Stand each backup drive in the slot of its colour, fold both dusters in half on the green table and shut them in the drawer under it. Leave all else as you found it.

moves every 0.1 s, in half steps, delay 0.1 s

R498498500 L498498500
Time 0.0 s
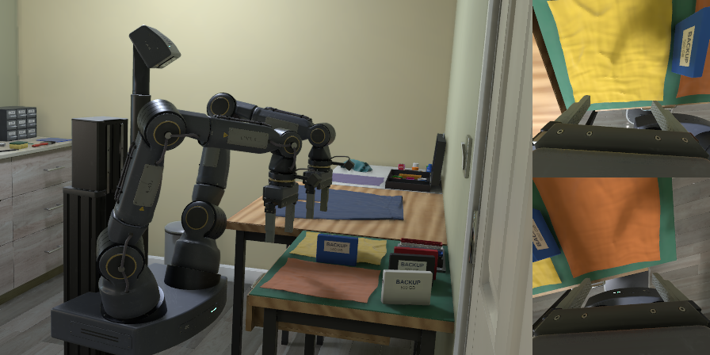C510 R512598636500600500460500408110e443529600 L540599708500600500460500408110e468528736

R498496500 L498496500
R498488500e500488500 L498486500e500488500
R498476500e500474500 L498474498e500474500
R498462500e500460500 L498462498e500460500
R496454498e500456500 L498454500e500456500
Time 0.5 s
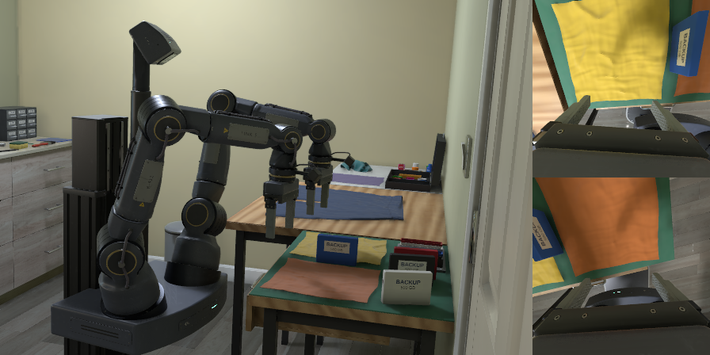C510 R512595636500600500460500408110e443526600 L540595708500600500460500408110e468526736

R498444498e498454500 L498444500e500454500
R498444500e498454500 L498444500e500454500
R498448500e500456500 L498448498e500456500
R498456500e500458500 L498456500e500458500
R498456500e500458500 L498456500e500456500
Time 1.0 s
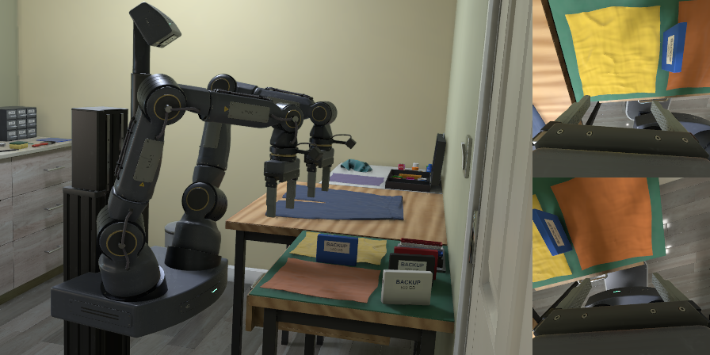C510 R512582636500600500460500408110e443515600 L540582708500600500460500408110e468514736

R498456500e500456500 L496456500e500456500
R498456500e500458500 L496454500e500458500
R498456500e500458500 L498456498e500456500
R498458500e500458498 L498458500e502458500
R498458498e500458498 L498458500e502458500
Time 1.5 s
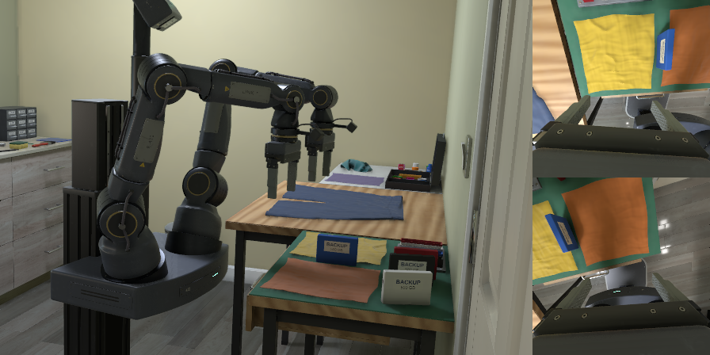C510 R512570636500600500460500408110e443504600 L540571708500600500460500408110e468503736

R498458498e500458500 L498456498e500458500
R496456500e500456500 L498454500e500456500
R496456500e500456500 L498456500e500456500
R498456500e500456500 L496456500e500456500
R498456498e500456500 L496456500e500456500
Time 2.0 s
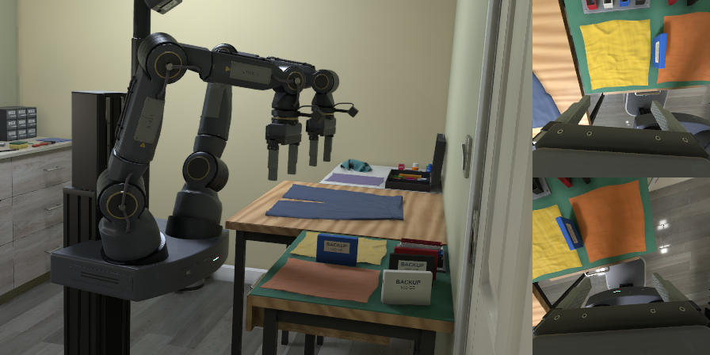C510 R512559636500600500460500408110e443493600 L540560708500600500460500408110e468492736

R498462500e502456500 L498462500e502456500
R498472500e502462500 L498472498e504460498
R498486500e502478500 Le502476498
L498496500
hold
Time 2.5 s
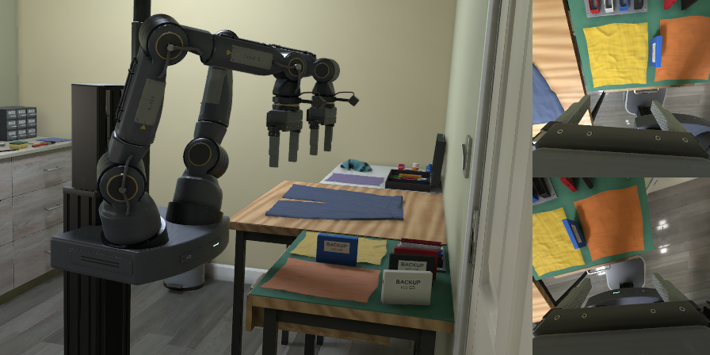C510 R512553636500600500460500408110e443483600 L540554708500600500460500408110e468482736

hold
hold
hold
B502505504
B507517513
B512533524
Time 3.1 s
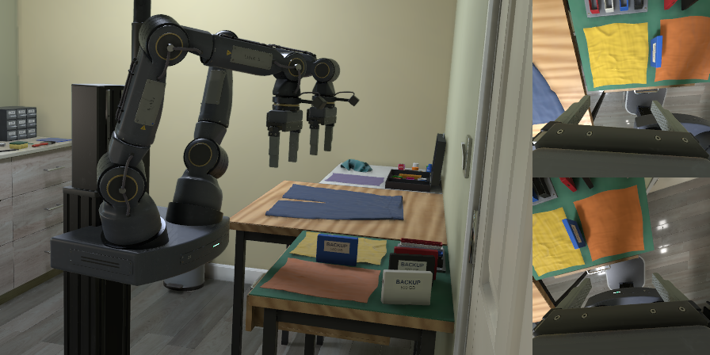C510 R512553636500600500460500408110e444483601 L540553708500600500460500408110e468482736

B516546533
B518552537
B519554538
B516546533
B513536526
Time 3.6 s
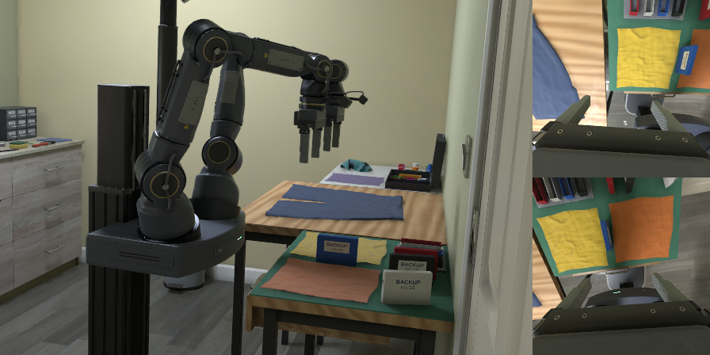C510 R532553665500600500471500404110e467483621 L552554740500600500471500404110e476482759

B508520516
hold
hold
hold
hold
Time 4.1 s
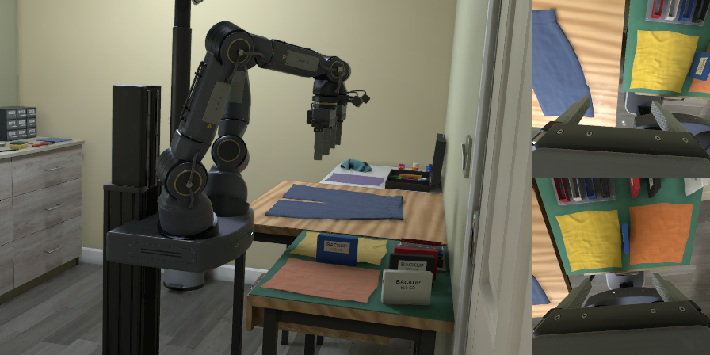C510 R538553677500600500476500403110e476483631 L554553753500600500476500403110e479482769

hold
R498498500
hold
hold
hold
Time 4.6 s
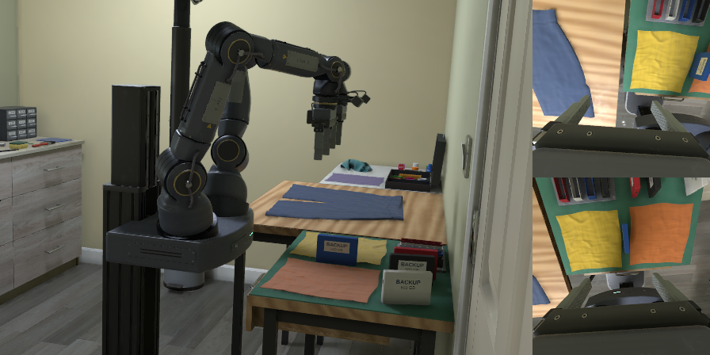C510 R539553677500600500476500403110e477483631 L555553753500600500476500403110e479482769

R496504489500498500460 L496504487500500498460
R492510474500498498460 L496512473498500498460
R486520449501496496460 L492524450499500496460
R480528426499494494500 L492536428499500492500
R474534409499490494460 L488544411498500489460
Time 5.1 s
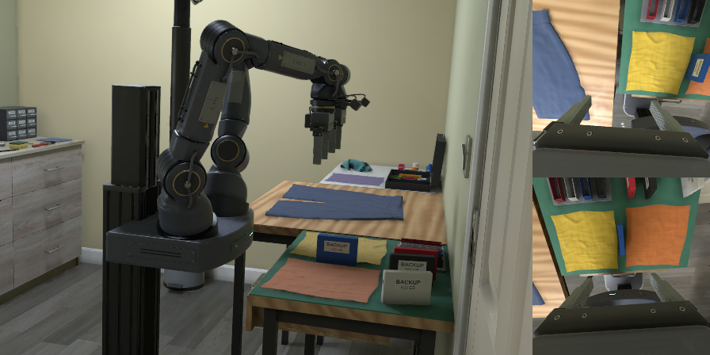C510 R537556671501600500478500402095e474482628 L554557746502600499476500403099e479482769

R474538400499490492460 L488548401498500489460
R472542396499490492472 L488550399498500489469
R474540398499490494500 L488550401498498489500
R474540398499490494500 L488552401496498489500
R473540402499490494500 L487550403496500489500
